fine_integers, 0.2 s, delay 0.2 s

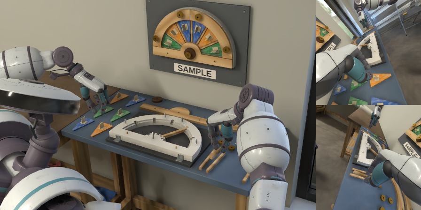R 755 -65 924, 0 2 -100, -11 99 2, 0, tips 21 44 154, 24 69 155, 9 56 80. L 558 433 936, 6 -8 -100, -57 82 -10, 4, tips 21 -41 153, 24 -76 155, 9 -54 93. Camera -110 -924 1755, 51 72 -48, 80 -60 -5
75487,-6456,92445,-1746,31347,254,0,2106,4387,15363,2434,6937,15538,882,5576,8004,55782,43321,93648,-9238,29617,-1434,418,2120,-4051,15344,2358,-7572,15518,858,-5447,9273

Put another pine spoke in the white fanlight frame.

73713,3878,93597,5701,30766,-326,0,2216,5149,15166,2527,6256,15321,882,5590,8009,55777,43346,93619,-9238,29617,-1443,418,2123,-4044,15371,2324,-7604,15522,858,-5444,9281
